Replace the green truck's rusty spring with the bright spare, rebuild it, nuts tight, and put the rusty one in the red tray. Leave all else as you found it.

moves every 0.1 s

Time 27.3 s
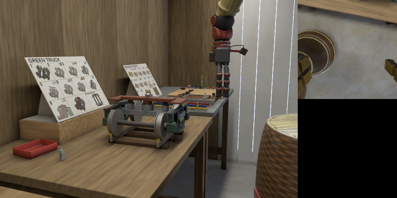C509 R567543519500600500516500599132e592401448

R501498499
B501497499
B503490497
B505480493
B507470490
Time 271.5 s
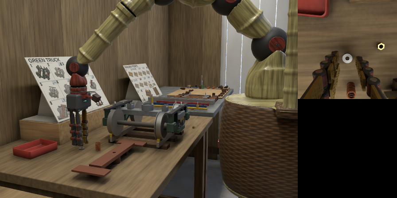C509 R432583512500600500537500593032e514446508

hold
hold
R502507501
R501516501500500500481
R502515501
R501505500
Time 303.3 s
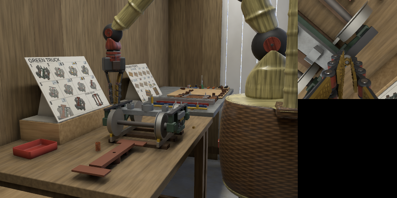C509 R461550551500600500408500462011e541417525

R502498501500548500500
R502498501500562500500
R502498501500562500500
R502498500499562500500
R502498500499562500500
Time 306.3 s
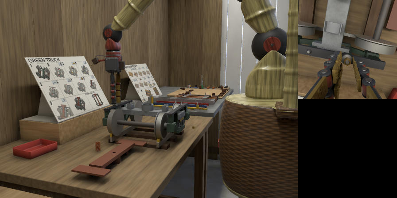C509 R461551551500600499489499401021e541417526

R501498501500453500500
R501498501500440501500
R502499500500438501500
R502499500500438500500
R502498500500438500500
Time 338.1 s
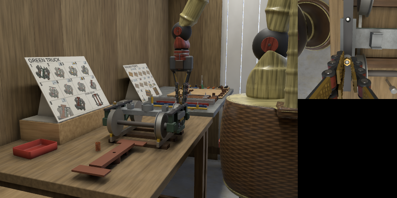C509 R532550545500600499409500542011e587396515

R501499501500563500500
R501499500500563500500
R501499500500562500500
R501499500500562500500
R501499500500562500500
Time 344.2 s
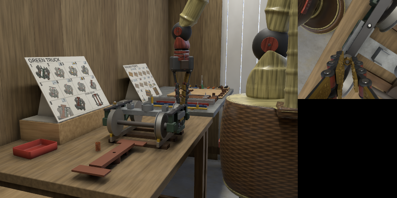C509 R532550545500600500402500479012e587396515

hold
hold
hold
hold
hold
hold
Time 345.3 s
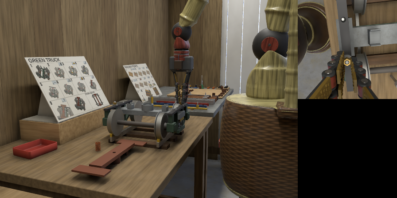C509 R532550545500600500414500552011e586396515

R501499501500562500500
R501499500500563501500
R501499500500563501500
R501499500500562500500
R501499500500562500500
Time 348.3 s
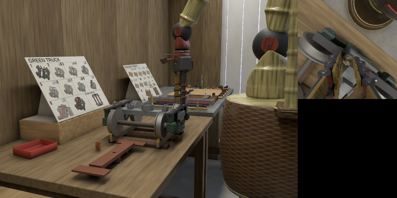C509 R532550545500600500542500409021e586396515

R501499500500438500500
R501499500500438500500
R501499500500437500500
R502499500500437500500
R502498500500438500500
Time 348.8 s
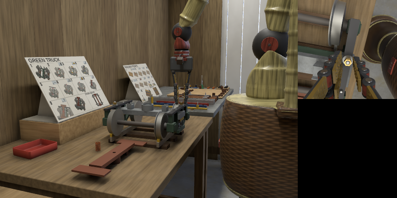C509 R532551545500600500600500496021e586396515

R501498500500438500500
R501498501500438500500
R501499500500437500500
R501499500500438500500
R501499500500438500500
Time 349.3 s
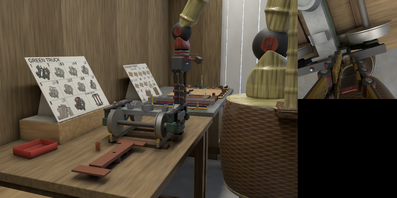C509 R532550545500600500550500587021e586396515

R501499501500438500500
R501499500500437500500
R501499500500437500500
R501498500500438501500
R501498500500438501500
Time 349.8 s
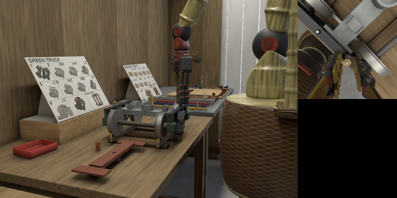C509 R532551545500600500446500584021e586396515

R502498500500438500500
R502499500501437500500
R501499501500437500500
R501499500500442500486
R501499500500462500500
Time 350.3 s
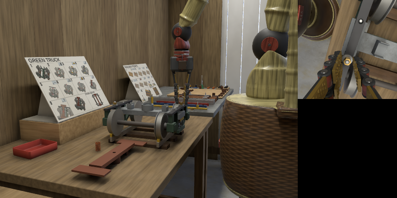C509 R532550545500600500400500493021e586396515

R501499500
hold
hold
hold
hold
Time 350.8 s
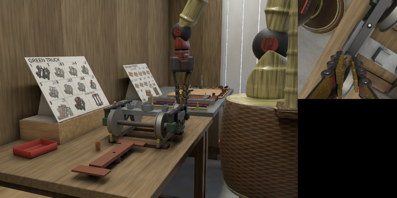C509 R532551545500600500402500480012e586396515

hold
hold
hold
hold
hold
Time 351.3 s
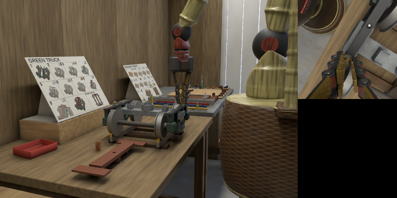C509 R532551545500600500402500480011e586396515

hold
hold
R501498501500524500500
R501498501500548500500
R501498501500561500500
R501498501500562500500
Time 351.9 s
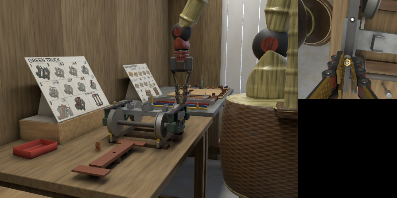C509 R532551545500600500405500532011e586396515

R501498501500562500500
R501498500500562500500
R501498500500562500500
R501498500500563500500
R501498500500563500500
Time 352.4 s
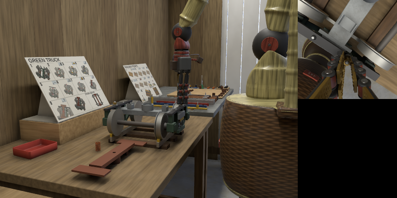C509 R532551545500600500484500599011e586396515

R501498500500562500500
R501498500500562500500
R501498500500563500500
R501498500500563500500
R500498501500562500500
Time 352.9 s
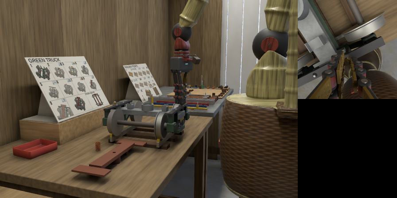C509 R532551545500600500581500559010e586396515

R500498501500562500500
R500498501500562500500
R500498501500563500500
R500498501500563500500
R500498501501562500500
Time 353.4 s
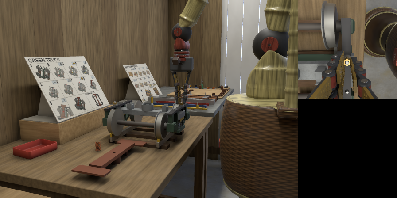C509 R532551544500600499590500456010e586396516

R500498501501562500500
R500498501500562500500
R501498501500563501500
R501498501501562501500
R501498501501558500514
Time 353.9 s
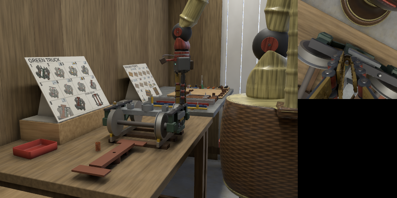C509 R532551544500600499502500400010e586396515

R501498501500538500510
R501498501500516500500
hold
hold
hold
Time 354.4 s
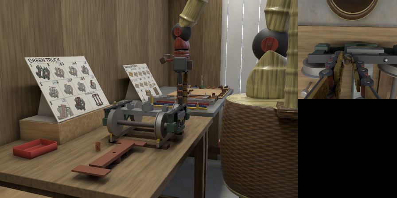C509 R532551545500600500469500405021e586396515

R502499500500496500500
R502499500500476500500
R501499500500453500500
R501499500500440500500
R501499500500438501500
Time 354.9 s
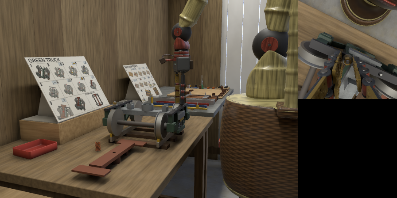C509 R532551545500600500522500402021e586396516

R502499500500438501500
R502498500500438500500
R501498501500437500500
R500499501500437500500
R501499500500438500500
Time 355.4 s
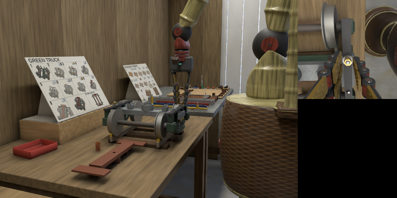C509 R532551545500600500597500474021e586396516

R502499500500438500500
R502498500500438500500
R501499500500437500500
R501499500500437500500
R501499500500438500500
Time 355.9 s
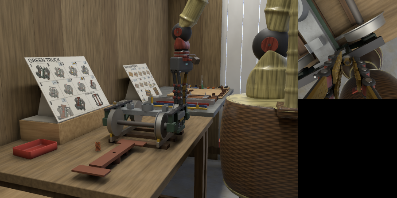C509 R532551545500600500567500574021e586396515

R501498501500438500500
R501498501500438501500
R501499500500438501500
R501499500500438500500
R501499500500437500500
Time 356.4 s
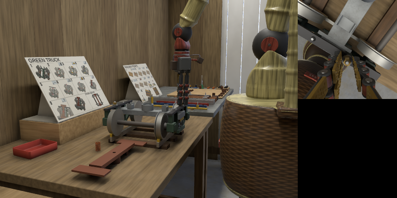C509 R532551545500600500466500594021e586396515

R501498500500437500500
R502499500500438500500
R501499500501438500500
R501499500500438501500
R501498500500441501486
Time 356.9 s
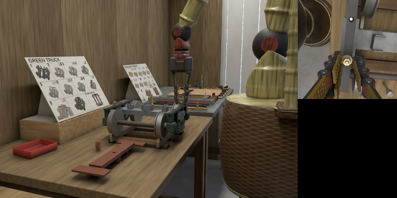C509 R532551545500600500401500513021e586396515

R502498501500462500500
R501499501500484500500
R501499500
hold
hold
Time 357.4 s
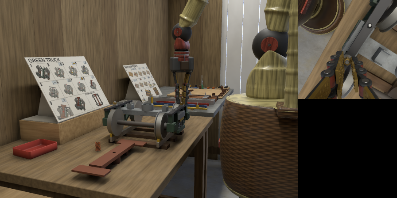C509 R532551545500600500402500479013e586396515

hold
hold
hold
hold
hold
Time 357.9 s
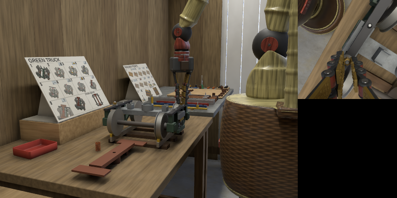C509 R532551545500600500402500479012e586396515

hold
R501498500500523500500
R501498500500545500500
R501498500500557500500
R501498500500558500500
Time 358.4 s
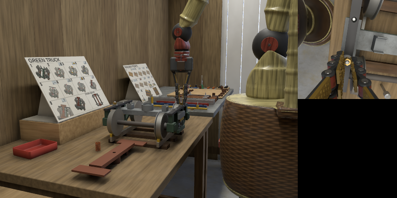C509 R532551545500600500404500528011e586396515

R501498500500559500500
R501498500500559500500
R501498500500558500500
R500498500500558500500
R500498501499558500500
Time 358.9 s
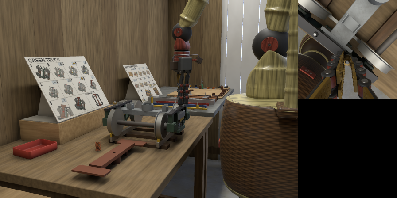C509 R532551545500600500474500597011e586396515

R500498501500558500500
R500498501500559500500
R500498501500559501500
R500498501500559501500
R500498501500558501500
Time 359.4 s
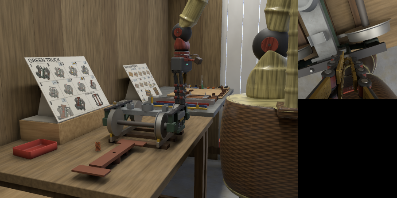C509 R532551544500600500569500572011e586396516

R500498501500558500500
R500498501500558500500
R500498501500558500500
R501498501500559500500
R501498501501559500500
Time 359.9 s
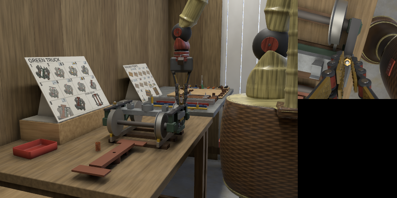C509 R532551544500600499598500479011e585396516

R501499501501558500500
R501499501500558500500
R501499501500559501500
R501499501500559500500
R501499501500555500500
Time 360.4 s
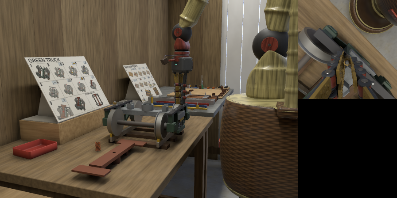C509 R532551544500600499533500406011e585396516

R501498501500536500500
R501498502501516500500
hold
hold
hold
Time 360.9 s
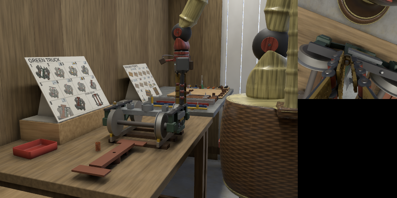C509 R532551544500600500502500400011e585396516

R501498502500501501515
R501498502500501501513
hold
hold
hold
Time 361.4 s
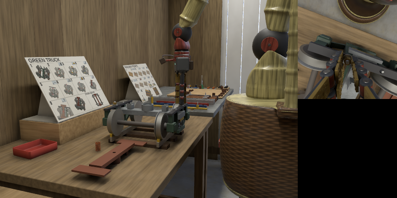C509 R532551545499600500502500400018e586396516

hold
hold
R502499499
hold
hold
hold
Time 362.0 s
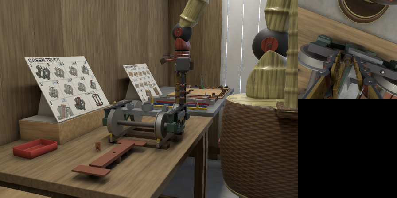C509 R532551545499600500501500400024e586396516

R500487502500499500504
R498477506
R490478518500496500500
R483489531500492500500
R473503545500489499500
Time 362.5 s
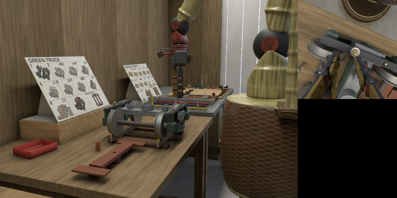C509 R529544551499600500507500400028e586395516

R468513554500487499500
R466520557500486500500
R467522556501486501500
R469523554501486501500
R469523554502486501500
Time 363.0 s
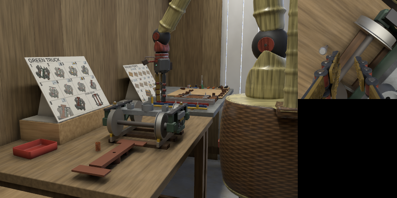C509 R512554579501600498530498405028e567406536

R468524555502486501500
R467525555501486501500
R467526554501486501500
R467525554501487501500
R467524554502487501500
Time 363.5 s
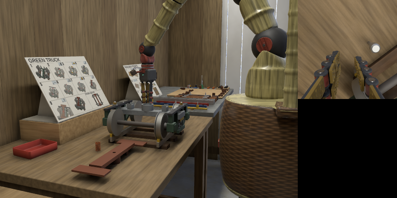C509 R495568607501600498552498415028e551425556

R467523554502486501500
R466522554502486502500
R465521555501486502500
R466519555501486501500
R467515552502486501500
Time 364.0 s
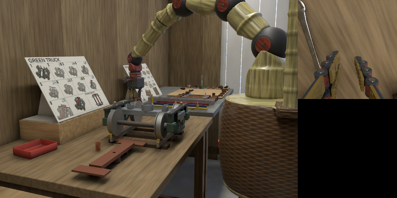C509 R478580635501600498571498430028e539451574

R472509543502489501500
R480504532502492501500
R489500517502495501500
hold
hold
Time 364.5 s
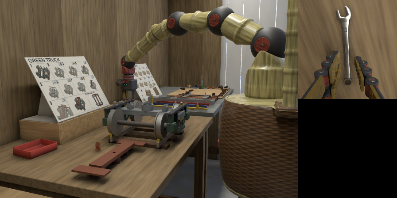C509 R469583650501600499580499440028e535467581

hold
R500498499500500501500
hold
hold
R499505497
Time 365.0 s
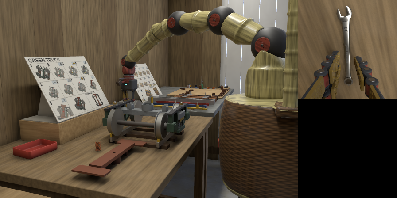C509 R469583650500600500580500440028e535467581

R498511496
R498515496
R499512499
R501506499
hold
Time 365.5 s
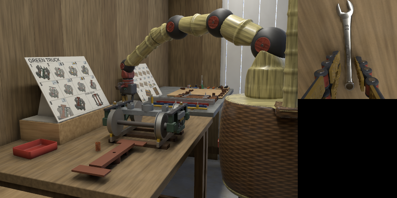C509 R468589649500600500580500440028e534472581

R502500499
R502500499500501500490
R502500499500501500490
R502500499500500500490
hold
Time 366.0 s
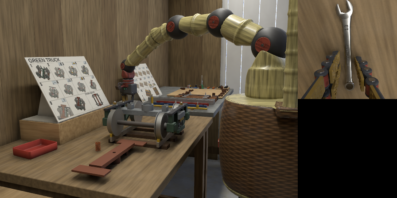C509 R468589649499600500579500439028e534472581

hold
R501500498500500500490
R501499498500500500481
hold
hold
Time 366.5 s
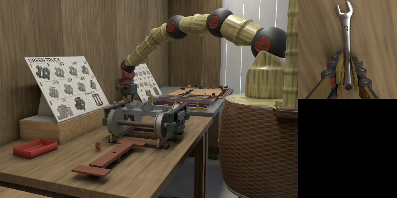C509 R468589649500600500580500439013e534472581

hold
hold
hold
hold
hold
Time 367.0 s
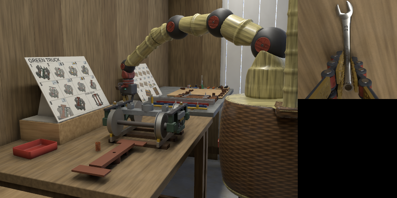C509 R468589649500600500580500439012e534472581

R501498498
R501492498
R501486498
R500480499
R501480498
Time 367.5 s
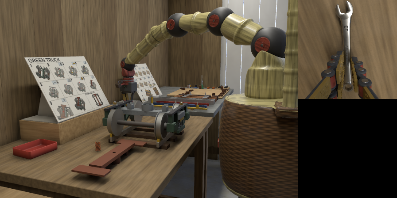C509 R468585649500600500580500439012e535469581

R501485499
hold
hold
hold
hold
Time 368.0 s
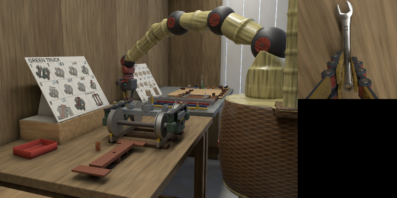C509 R468582649500600500580500439012e535467580

hold
hold
R501497497
R501497497
hold
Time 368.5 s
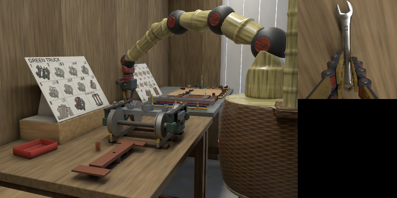C509 R468582649500600500580500439012e535466580

R501497498
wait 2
R505490492500491500500
R509482486500480500500
R513472479501469500500
R517469474500462499500
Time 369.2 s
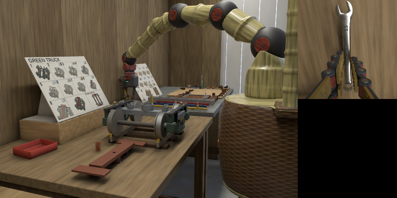C509 R471577644499600500592501460012e537457577

R519469471500458499500
R519471471499456499500
R519473471499455499500
R518475471499455499500
R519476470499455499500
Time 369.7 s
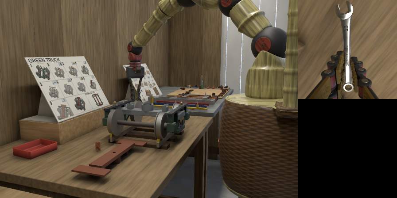C509 R480563630499600500594500535012e544437567

R519477469499454499500
R519479469499454499500
R519481469499454499500
R520482470499453500500
R520482470499453500500
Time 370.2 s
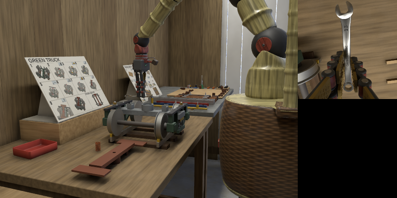C509 R490554615500600500539500592012e552422556

R520483470499453500500
R519485469500453499500
R519488469500453499500
R519488469500453500500
R520490469499453500500
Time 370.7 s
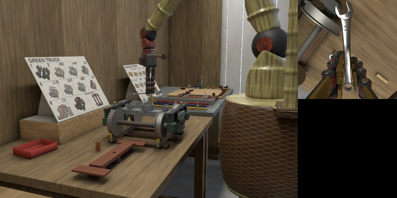C509 R499547600500600500459500591012e561411546

R520491469499452500500
R520493469499452500500
R520495469499452500500
R521498469499453500500
R520500470500453500500
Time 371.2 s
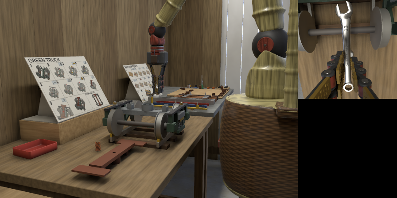C509 R509545585500600499405500530012e569404536

R520503470500453500500
R519506471499455500500
R516507476499463500500
R511506483499472500500
R507503490499485500500
